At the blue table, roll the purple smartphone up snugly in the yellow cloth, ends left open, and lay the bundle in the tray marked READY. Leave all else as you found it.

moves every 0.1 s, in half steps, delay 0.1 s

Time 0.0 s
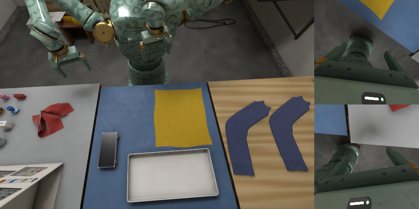C563 R399641367500600500407501463110e372569433 L496629382500600500407500463110e563574412

hold
R499494503 L499492503e498490507
R499480504e504474505 L499478504e491470518
R499462504497500499500e504454507 L498462507497500499500e488450527
R499450504e502444506 L498450507e487442530
R499444503e501444502 L499442503e491454518
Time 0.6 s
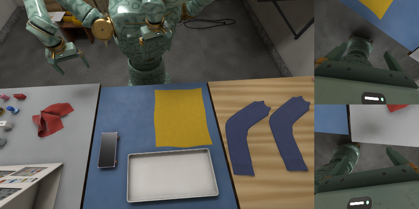C563 R399637368501600500407501463110e373564434 L496625383501600499407500463110e561568415

R500448500e497448499 L500448500e494462513
R500456500e494452496 L501458497e493460515
R500458500e494454494 L500460500e491458516
R500462500e493456492 L500460500e491458516
R501466497e492456488 L501466497501500502500e491456516
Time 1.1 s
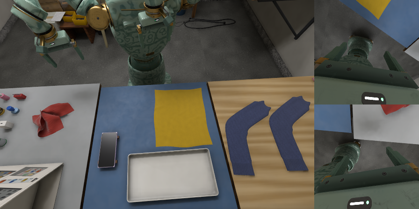C563 R399622368501600500407501463110e372550434 L495610383501600499407500463110e559556420

R501476497501500502500e490462484 L501478497e493464511
R501490497 L501492497
hold
L502500499502500499500
hold
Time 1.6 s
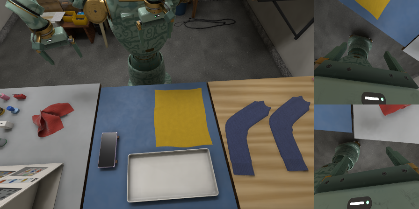C563 R399619367500600500407500463110e371543431 L496607382500600500407500463110e557549422

hold
hold
B502502498
B505505494
B509509489
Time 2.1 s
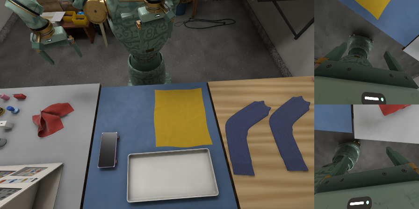C563 R399619367500600500407500463110e371543431 L496607382500600500407500464110e558549422

B512513486
B515516483
B518518479
B521521476
B523523473
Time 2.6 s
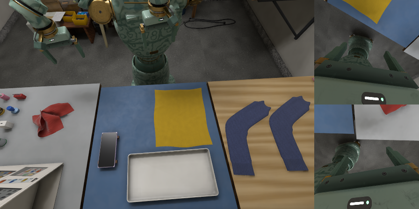C563 R402619368500600500405500469110e378543433 L500607376500600500405500470110e563549413

B525525472
B526526470
B527527469
B527527469
B527527469
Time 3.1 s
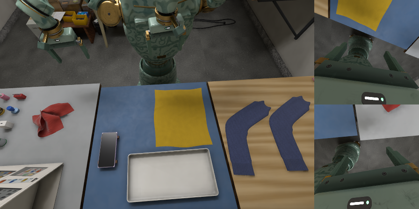C563 R408619367500600500402500480110e390543435 L506607364500600500402500481110e572549395

B527527470
B526526471
B524524472
B522522474
B520520478
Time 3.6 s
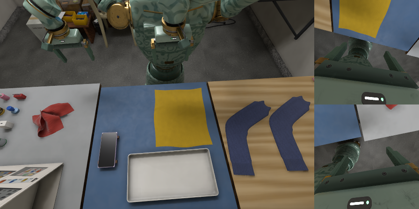C563 R413619366500600500401500490110e404543435 L510607354500600500400500490110e580549375

B517517481
B513514484
B510511488
B507507492
B504504496
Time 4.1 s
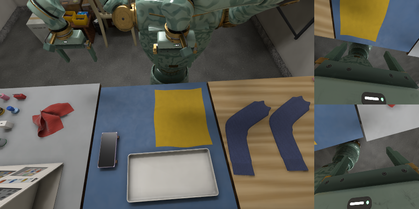C563 R417619365500600500400500497110e412543435 L513607346500600500400500498110e584549363

L498500501
hold
hold
hold
hold
hold
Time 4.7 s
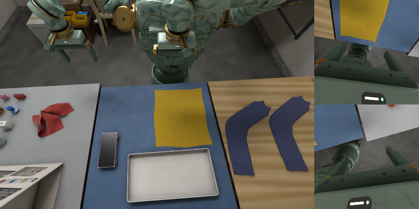C563 R417619365500600500400500497110e413543435 L513607345500600500400500498110e584549361

R497498497497502499500
R491498492496502495500e484516503
R483500487493504492500e470528506
R475502483490506491500e462538507
R471504478489508487500e456546507
R467506471488510485500e450558502
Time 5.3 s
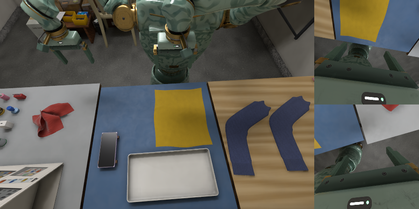C563 R413619362505600495400505500110e407548436 L513607345500600500400500498110e584549361

R462512464488510483500e446570497
R461520460487510479500e444580492
R463528453488510479500e443590481
R467536448490510478500e447598468
R475546439492508477500e452602453
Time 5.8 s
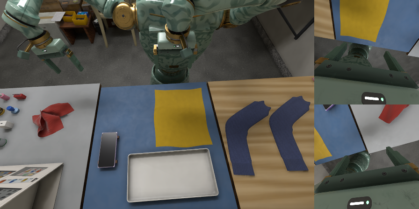C563 R405622353521597484403522507110e393568434 L513607345500600500400500498110e584549361

R486554429495506479500e460602440
R500556420497502480500e471596421
R515558413500500483500e482594409
R529556406504496486500
R544550400505492490500
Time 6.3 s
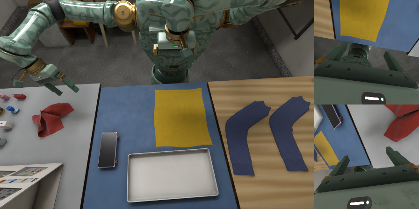C563 R402637332540589479410543510110e383595416 L513607345500600500400500498110e584549361

R559544400507490496500e524554378
R569530398507490502500e536534378
R578516401504488507500e547518378
R582510411506486511500e557506383
R578498418506486517500e565492393
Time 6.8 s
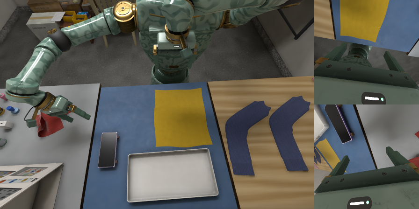C563 R416646307545589489411546505110e391608383 L513607345500600500400500498110e584549361

R572490427505488521500e570484402
R565482438505490526500e571474417
R555478450503490528500e569468430
R545472457503492528500
R535470465501496529500
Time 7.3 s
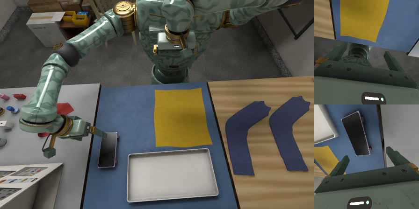C563 R437644286526597499403526495110e410603358 L513607345500600500400500498110e584549361

R526472472501496527500
R519472481500498523500
R514476487500498517500
R509482490500498513500
R504490494
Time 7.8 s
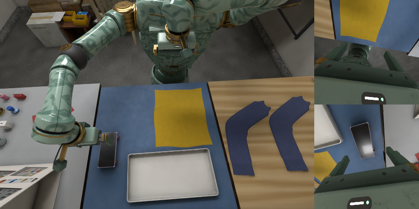C563 R444637279503600500400503493110e424596348 L513607345500600500400500498110e584549361

R502494499499500503500
hold
hold
hold
hold
hold
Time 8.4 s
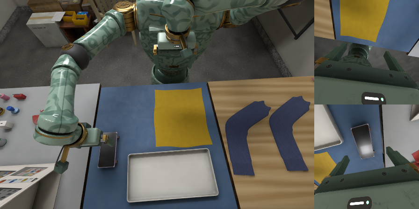C563 R444635278500600500400500492110e425595347 L513607345500600500400500498110e584549361

hold
R501498502
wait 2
R503518503500500500493
R508542504500500500482
R511566502
R511576502
R507570502
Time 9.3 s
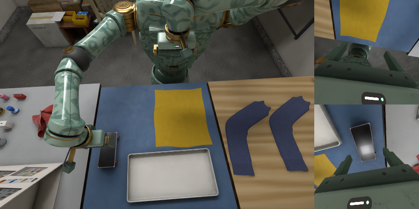C563 R446644278500600500400500492092e424599348 L513607345500600500400500498110e584549361

R503556501
R503544501
R503536501500500500497
R501522502498500501497
hold
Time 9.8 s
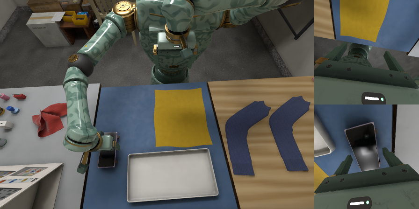C563 R447659278500600500400501492089e424607348 L513607345500600500400500498110e584549361

hold
R501498502500500500471
R500498500
hold
hold
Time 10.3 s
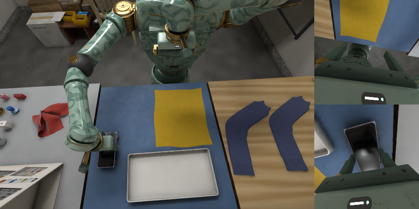C563 R447660279500600500400500492069e424608348 L513607345500600500400500498110e584549361

R501498502
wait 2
R503474503 L519504487500512500495e519522483
R513452506500498500500 L541510471500526500485e540542469
R544456517500480500500 L566518452500538500500
R574474532500460500500 L580522443500548500490
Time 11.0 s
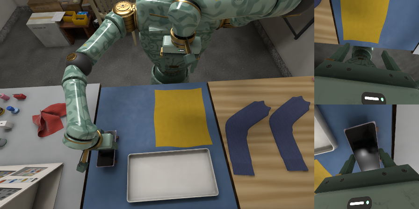C563 R449654279500600499401500490069e423606348 L518608341500600500401500511095e588554358

R590488541500452500500 L583524440500552500500
R596494545502450499500 L584524437498552501490
R596498545502450499500 L584524437498552501500
R595498544502450499500 L584526437499552498490
R598498545502448499500 L582528438499552498500
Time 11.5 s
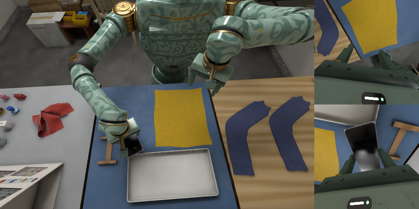C563 R470652289500600500412500452069e425606347 L539614325499600500414499552075e607569352

R596498545500450500500 L582528438497552499490
R596498545499450498500 L584530437498552501500
R595498544499450498500 L582530438498550501490
R595498544500450500500 L582532438499550498500e525562500
R593500544502450499500 L580532439497550499491e516560497
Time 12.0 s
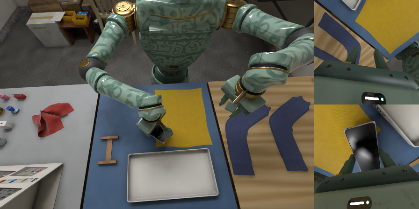C563 R499652303500600499448500414069e436607343 L563623306499600500453499588045e618585352

R586506540502452499500 L580532439497550499500e509556497
R577514535499456498500 L575528442497548499496
R565522530499460498500 L558524455497538499500
R556528527500462500500 L538516470497526499500
R546528524500466500500 L518506485
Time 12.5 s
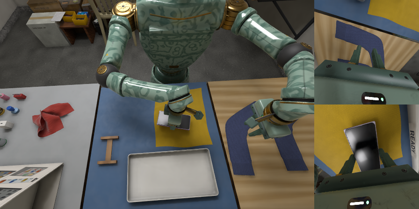C563 R520656312500600500488500401069e451611339 L583632292500600500492500600032e620599351

R538524519499472498500 L505498496499504498500
R520512510499484498500 L498496501
R506502504
hold
hold
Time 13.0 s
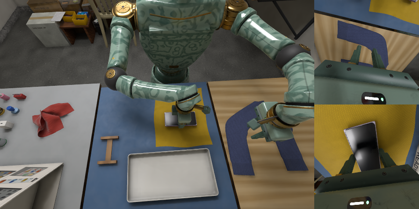C563 R526661315500600500505500400069e458616339 L584632291500600500495500600032e620600351

hold
hold
hold
L499496503
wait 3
R503502501
R508510499500498500500
R509514497
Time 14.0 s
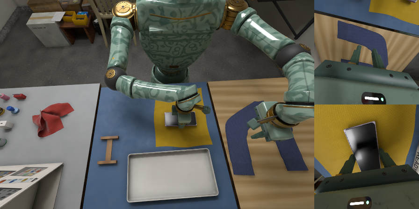C563 R526661315500600500505500400069e458616339 L584632291500600500495500600032e620600350

R506508498
R501504502
R501502502
R501502502
R501502502
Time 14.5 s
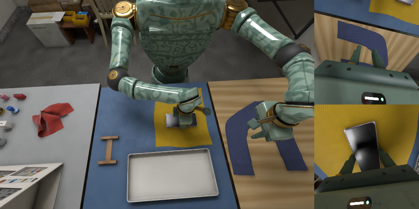C563 R528664315500600500506500400069e459618340 L584632291500600500495500600032e620600350

R499502503
hold
hold
hold
R501502502500500500515
hold
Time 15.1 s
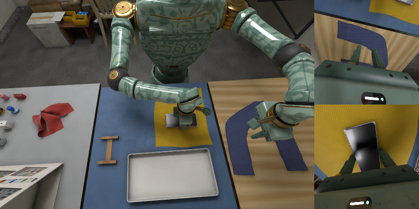C563 R528664315500600500506500400072e459618340 L584632291500600500495500600032e620600351

hold
R498500501
R498500501502500499500
hold
hold
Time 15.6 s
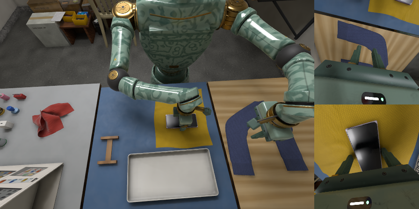C563 R528664315500600500506500400084e459618340 L584632291500600500495500600032e620600350

hold
R497496499500500500495
R490476491
R481456477500500500484 L496500501
R462462456 L479514501
R445480438500500500486 L457532498
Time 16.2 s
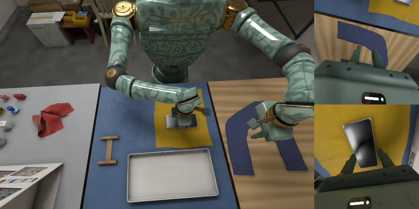C563 R525658311500600500506500400065e458615339 L583632291500600500495500600032e619600350

R436490429 L437550494
R436492429500500500487 L422562493
R438492430 L415566493498498501500
R442492435498500501494 L418564494
R453494450 L435552495
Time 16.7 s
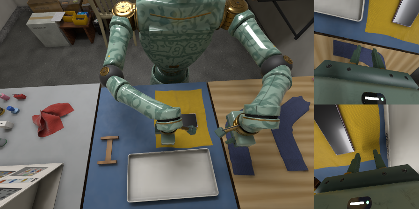C563 R508656292500600501506501400032e454613339 L564648289500600500494500600032e609608346

R469496466 L454534497
R486496484 L478516499
L494504502
hold
hold
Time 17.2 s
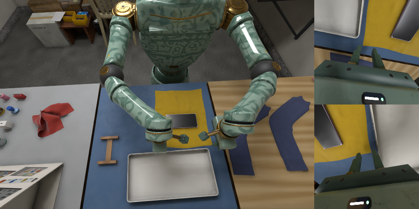C563 R503655286500600500506500400032e454612339 L556654289500600500494500600032e602613344

L500498500
hold
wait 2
R500508500 L496506501
R502522499 L489520499
R504530501 L485532499
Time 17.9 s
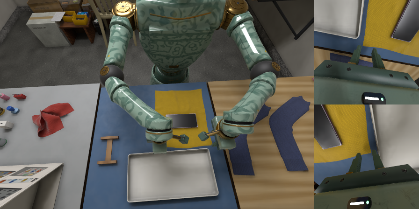C563 R503656285499600500506500400032e454612339 L556655289500600499494501600032e602613344

R503532501 L487536498
R503530501 L489530499
R501522502 L494522500
R501512502 L500514500
R501508502 L501508502
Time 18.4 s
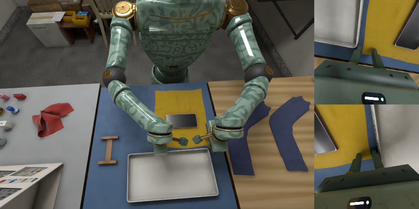C563 R504664285500600500506500400032e455617340 L553664288500600500494500600032e598618344

L501506502
L500506500
L500506500
L500504500
R499504503 L500504500
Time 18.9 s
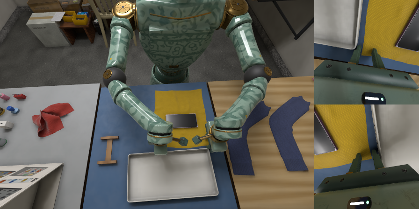C563 R504664285500600500506500400032e456617340 L553666288500600500494500600032e598619345

L500506500
R500504500
hold
hold
R499504504500500500491 L499506504500500500491
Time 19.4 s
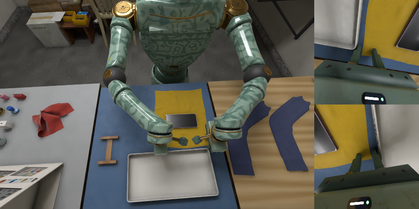C563 R504664285500600500506500400032e456617340 L553666288500600500494500600032e598619345

R499504509500500500482 L499506509500500500482
R499504511 L500506513
R499504511500500500493 L501506510500500500493
R498504511500500500493 L500506513500500500493
R498504511 L499506511
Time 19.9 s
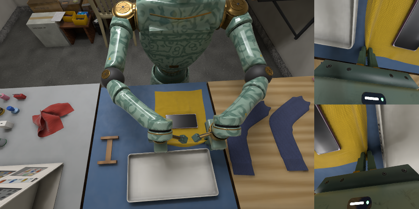C563 R504664288500600500506500400007e454617340 L553666290500600500495500600007e600620345

L501506508
hold
L501506502
hold
hold
R500484513494500500500 L498484513494500500500
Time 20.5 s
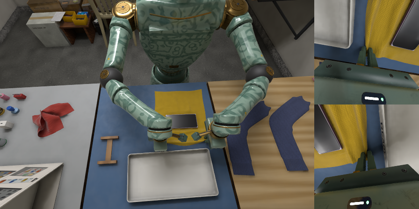C563 R503664289500600500506500400007e452618340 L552666291500600500495500600007e601620345

R502462525487500498500 L496464527487500498500
R501444540480500498500 L495448542480500498500
R499446553477500500500 L493448555477500500500
R496466563475502500500 L495466567477500500500
R496486569475502500500 L496488573476500498500
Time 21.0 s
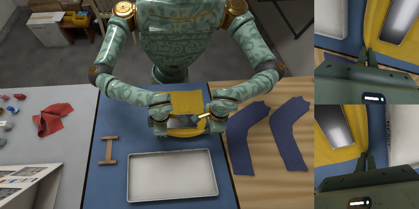C563 R503654298501599483506483402007e442615342 L551655301501599483495517598007e610617348

R495510567477500500500 L497512571476500498500
R497528560477500500500 L498528562476500498500
R497536541478500499500 L498536543478500499500e517536519
R498534524483500500506 L498534524483500500509e508538516
R500522513492500501500 L498524513491500499500
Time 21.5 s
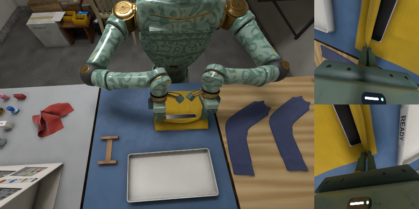C563 R502659313502592462505462408007e430618346 L551660316502592462495538592004e620621353

R501510508 L499512509500500500500
R500502517511500501500 L499504515513500500500
R499500528523500500500 L498500526523500500500
R500492536530500500500 L498492537528500501500
R498484545532500500507 L498484545530500502507
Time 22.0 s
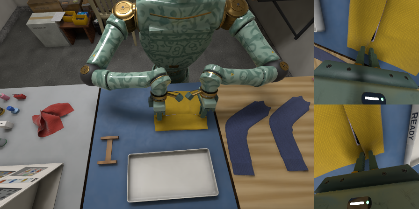C563 R502661318502595470505470405013e430619347 L550663321502595470495530595013e620622354

R498474556532500500500e498470494 L499476558530500502500
R495468567530500500505e496466495 L498472568530500502505
R494474580522500501500e489468499 L500478580523500500500
R489484591513500502505e483474506 L503486590515498501505
R487490593511500501500e486480507 L505492594511498501500
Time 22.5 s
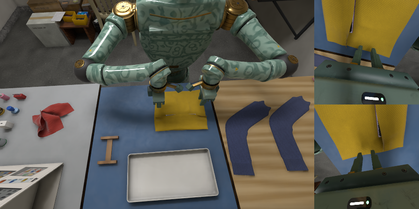C563 R501655335501600493506493400030e428611346 L550657338500600493494507600030e621613352

R488494589511500501500e487484505 L504494587508500499500
R490498569509500501500e491488503 L504496568508500499500
R493496547e494492502 L502498548506500500500
R496496527 L501498527
hold
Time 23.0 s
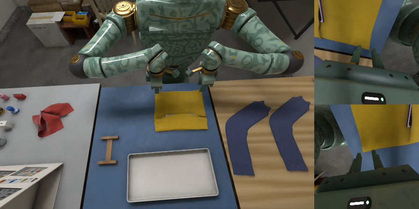C563 R498654353500600499506499400030e425607347 L551656356500600499494501600030e623609353

hold
hold
R501500502
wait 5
L500500500
hold
hold
hold
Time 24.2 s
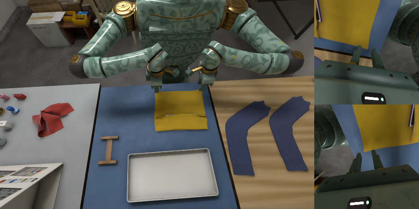C563 R498654354500600499506499400030e425607347 L551656356500600500494500600030e624609353

R502506499 L499508498
R505522496 L497520491
R506532494 L495530487
R504536494 L496532489
R504530499 L497528492
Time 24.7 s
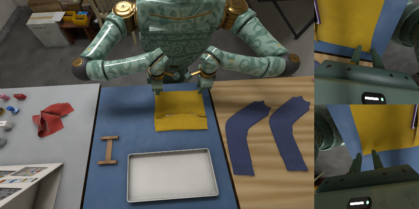C563 R499659352500600500506500400030e426610347 L550661354500600500494500600030e623613353

R503522501500500500500 L499522498
R500512500 L500514500
R498508501 L500508500
R498506501
R500504500
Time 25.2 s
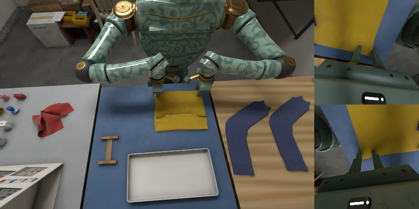C563 R499664352500600500506500400030e426615348 L550665354500600500494500600030e623617354

R500502500
L500504500500500500500
hold
R500500500
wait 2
R500502500
R500504500
R500504500500500500503
R500504500500500500503
hold
